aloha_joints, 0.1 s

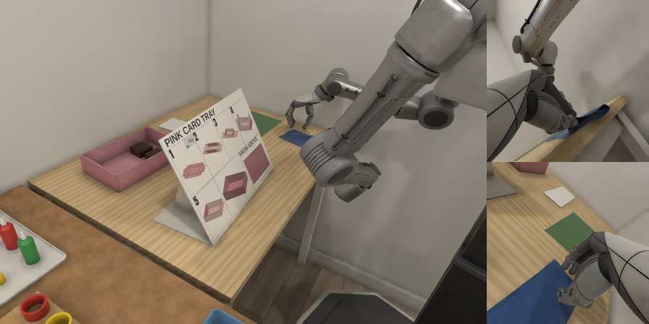R joints 12 16 -22 93 18 -61 2, 612 -190 65, 0 0 -100, 91 41 0, 33, tips 15 26 134, 25 76 136, 6 75 136, -11 76 131. L joints 25 8 -96 73 89 60 -53, 435 -175 26, 65 -57 -50, -38 32 -87, 0, tips 17 -41 135, 21 -55 136, 7 -53 136, -12 -52 131. Torso joints 940. Base. Camera -43 835 630, 57 -62 -54, -70 -71 7
[0.442, 0.132, -1.677, 1.271, 1.554, 1.051, -0.931, 0.00, 0.017, -0.041, 0.135, 0.021, -0.055, 0.136, 0.007, -0.053, 0.136, -0.012, -0.052, 0.131, 0.218, 0.271, -0.384, 1.627, 0.313, -1.064, 0.033, 0.32, 0.015, 0.026, 0.134, 0.025, 0.076, 0.136, 0.006, 0.075, 0.136, -0.011, 0.076, 0.131, 0.940, 0.000, 0.000, 0.000]

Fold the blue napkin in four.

[0.442, 0.132, -1.677, 1.272, 1.554, 1.051, -0.932, 0.00, 0.020, -0.067, 0.125, 0.021, -0.040, 0.130, 0.006, -0.044, 0.132, -0.012, -0.052, 0.131, 0.194, 0.273, -0.381, 1.650, 0.305, -1.046, 0.032, 0.34, 0.015, 0.025, 0.135, 0.025, 0.077, 0.136, 0.006, 0.077, 0.136, -0.011, 0.078, 0.131, 0.940, 0.000, 0.000, 0.000]
